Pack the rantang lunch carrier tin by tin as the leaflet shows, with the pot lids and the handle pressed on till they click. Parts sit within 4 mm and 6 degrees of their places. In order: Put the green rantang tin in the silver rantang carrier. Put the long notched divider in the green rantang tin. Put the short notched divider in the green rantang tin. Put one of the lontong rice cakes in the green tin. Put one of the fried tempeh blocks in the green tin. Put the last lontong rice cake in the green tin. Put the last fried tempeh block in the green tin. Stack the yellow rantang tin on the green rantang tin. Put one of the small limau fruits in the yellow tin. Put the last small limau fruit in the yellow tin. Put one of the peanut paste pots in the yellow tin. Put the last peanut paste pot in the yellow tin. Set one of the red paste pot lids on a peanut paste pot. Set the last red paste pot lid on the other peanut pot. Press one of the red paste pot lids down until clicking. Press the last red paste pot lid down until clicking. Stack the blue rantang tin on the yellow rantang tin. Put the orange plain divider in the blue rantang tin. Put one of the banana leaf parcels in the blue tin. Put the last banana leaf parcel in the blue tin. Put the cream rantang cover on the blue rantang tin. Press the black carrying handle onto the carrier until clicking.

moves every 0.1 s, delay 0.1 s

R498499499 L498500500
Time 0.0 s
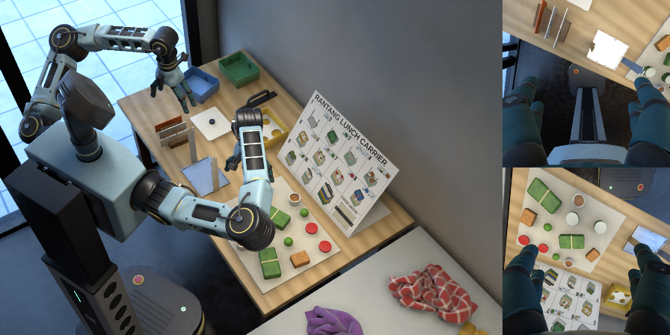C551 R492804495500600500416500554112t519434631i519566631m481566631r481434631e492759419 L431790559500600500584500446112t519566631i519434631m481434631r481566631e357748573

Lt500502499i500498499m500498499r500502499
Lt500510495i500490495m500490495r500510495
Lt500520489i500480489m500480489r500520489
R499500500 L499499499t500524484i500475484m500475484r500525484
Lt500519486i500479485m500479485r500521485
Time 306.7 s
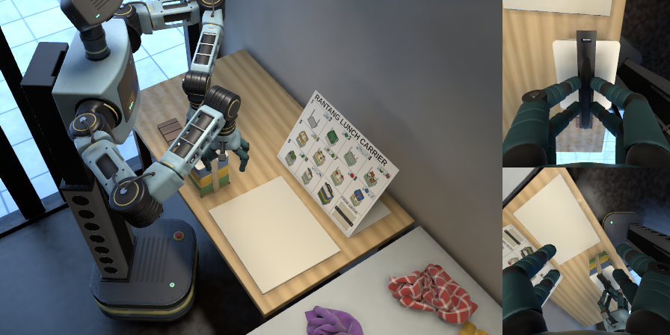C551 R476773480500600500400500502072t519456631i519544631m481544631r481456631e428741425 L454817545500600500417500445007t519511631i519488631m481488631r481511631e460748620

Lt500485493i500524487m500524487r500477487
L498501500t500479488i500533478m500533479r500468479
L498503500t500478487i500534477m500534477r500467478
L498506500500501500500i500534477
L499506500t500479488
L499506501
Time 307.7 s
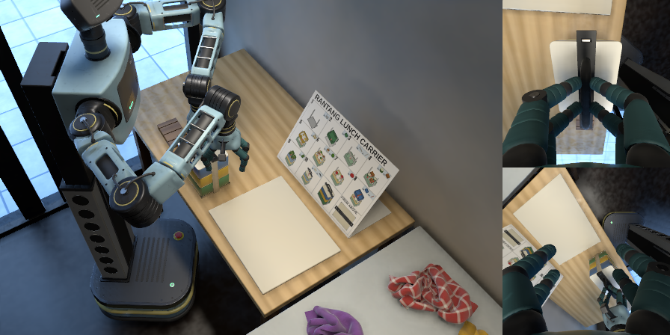C551 R476773480500600500400500502072t519456631i519544631m481544631r481456631e428741425 L454820545500600500416500445006t519510630i519488630m481488630r481511630e461750619

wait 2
L499502501t500475485i500539471m500538472r500462472
L499504501t500470480i500544461m500544462r500456462
L499506501t500469478i500545459m500545460r500456460
L499507501
L499508501r500456460
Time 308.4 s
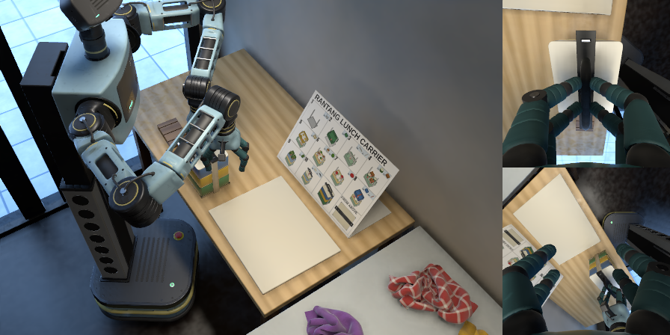C551 R476773480500600500400500502072t519456631i519544631m481544631r481456631e428741425 L454821545500600500416500445005t519510629i519488630m481489630r481510630e461750619

hold
L499508501
hold
L499508501
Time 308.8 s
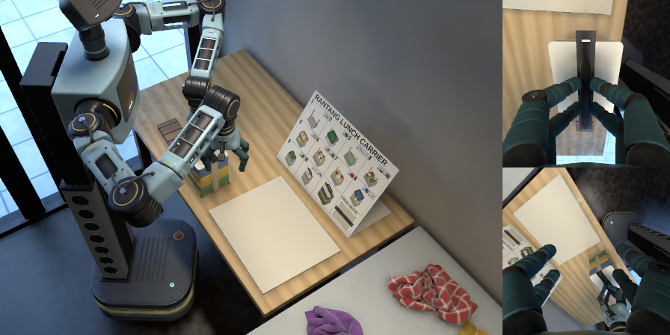C551 R476773480500600500400500502072t519456631i519544631m481544631r481456631e428741425 L454821545500600500416500445005t519510629i519488630m481489630r481510630e461750619

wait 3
L499509501
hold
hold
L499508501
L499505501
L499502501
L499501501
L499500501
hold
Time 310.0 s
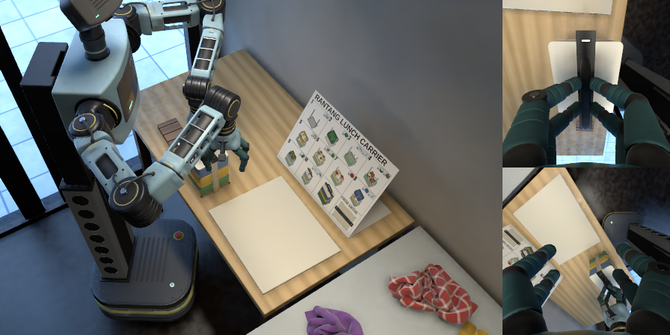C551 R476773480500600500400500502072t519456631i519544631m481544631r481456631e428741425 L454821545500600500416500445005t519510629i519489630m481489630r481510630e461750619

hold
L499498501
hold
hold
L499498501
hold
hold
L499499501
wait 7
L499500501t500477486i500536475m500536475r500465475
Lt500493497i500512495m500512495r500488495
Lt500501500i500499500m500499500r500501500
Lt500503500i500497500m500497500r500503500
Lt500505500i500495500m500494500r500506500
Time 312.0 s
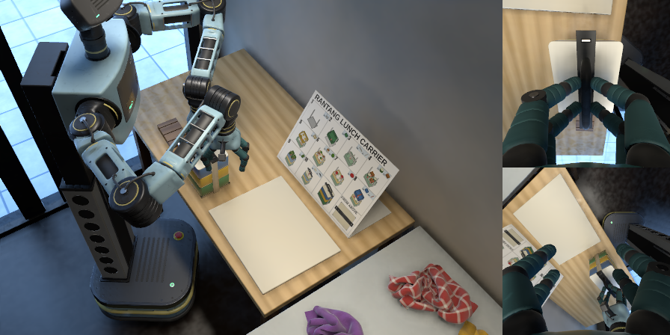C551 R476773480500600500400500502072t519456631i519544631m481544631r481456631e428741425 L454821545500600500416500445010t519513630i519486631m481486631r481513631e461750619

Lt500510501i500490500m500490500r500511500
Lt500510501
Lt500506501i500494500m500494500r500506500
hold
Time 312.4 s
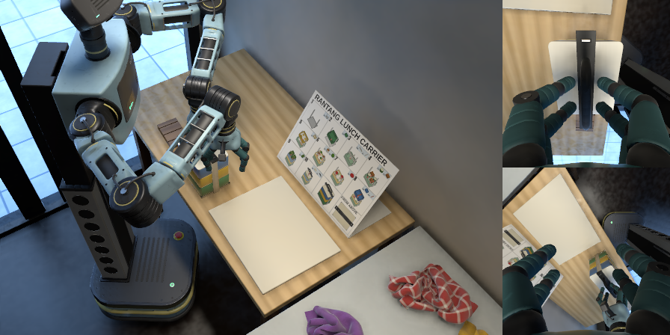C551 R476773480500600500400500502072t519456631i519544631m481544631r481456631e428741425 L454821545499600500416500445029t519523631i519477631m481478631r481523631e461750619

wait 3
L494487501t500508500i500492500m500492500r500508500
L489473501t500515500i500485500m500485500r500515500
L483459500t500514500
L480453500
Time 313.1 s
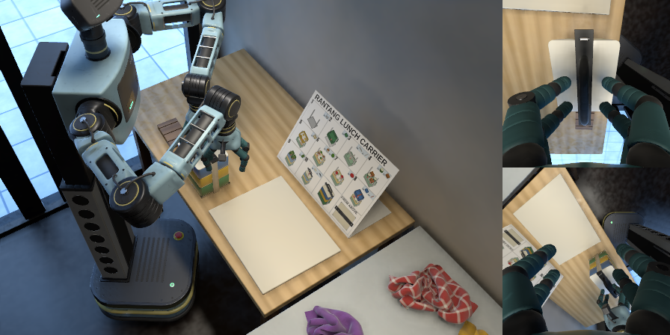C551 R476773480500600500400500502072t519456631i519544631m481544631r481456631e428741425 L452816545500600500416500445047t519532631i519469631m481468631r481531631e460747620

L480454500m500496500
L482460500
L488475500
L494488501
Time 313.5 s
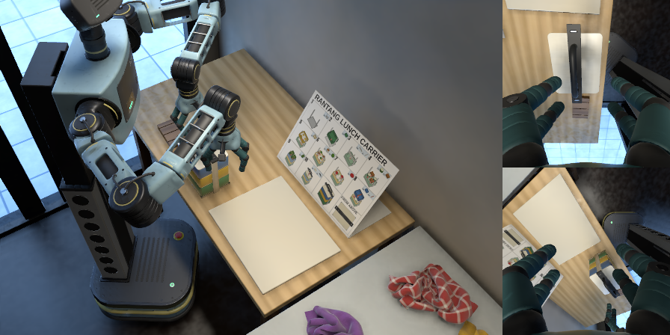C551 R476773480500600500400500502072t519456631i519544631m481544631r481456631e428741425 L445801544500600500416500446059t519538631i519463631m481462631r481537631e460741619

hold
hold
hold
hold
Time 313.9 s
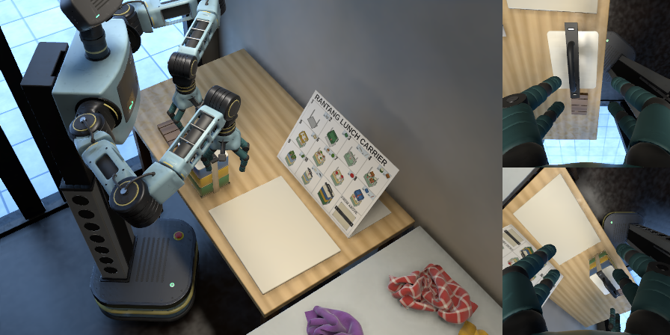C551 R476773480500600500400500502072t519456631i519544631m481544631r481456631e428741425 L445799544500600500416500445059t519538631i519462631m481462631r481537631e460741619

hold
L498499501
hold
hold
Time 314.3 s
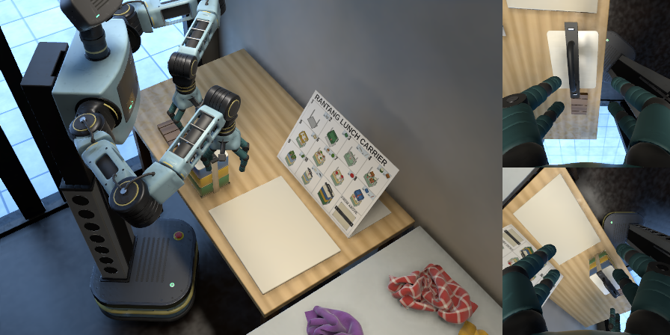C551 R476773480500600500400500502072t519456631i519544631m481544631r481456631e428741425 L445799544499600500416500445059t519538631i519462631m481462631r481537631e460740619

hold
hold
hold
hold
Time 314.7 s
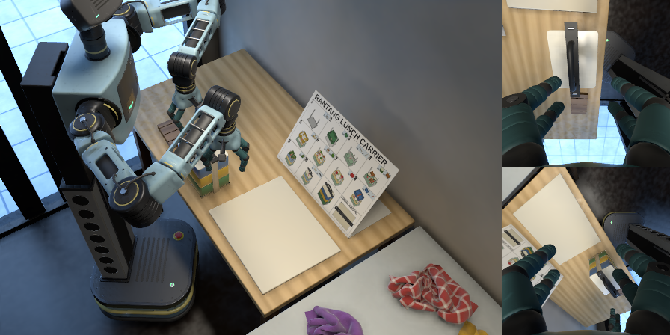C551 R476773480500600500400500502072t519456631i519544631m481544631r481456631e428741425 L445799544499600500416500445059t519538631i519462631m481462631r481537631e460740619

done
